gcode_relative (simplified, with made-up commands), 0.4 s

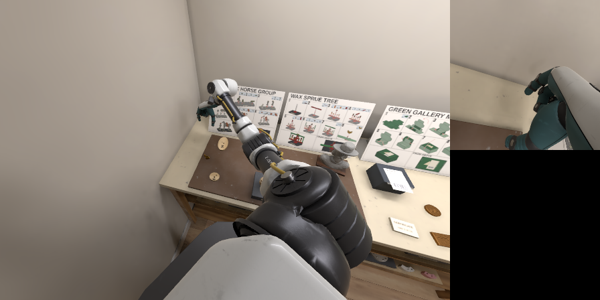R 565 -435 176, -5 15 -99, 96 27 -1, 47, tips 15 4 124, 15 89 125, 6 43 74, -10 40 66, -21 39 60. Base. Head -45 50. Camera 47 -60 694, 45 -45 -77, -71 -71 0

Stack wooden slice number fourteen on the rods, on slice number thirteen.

G91 G1 X-42.2 Y-37.9 Z-59.2 A-5.1 B-1.4 C12.1 S46.8
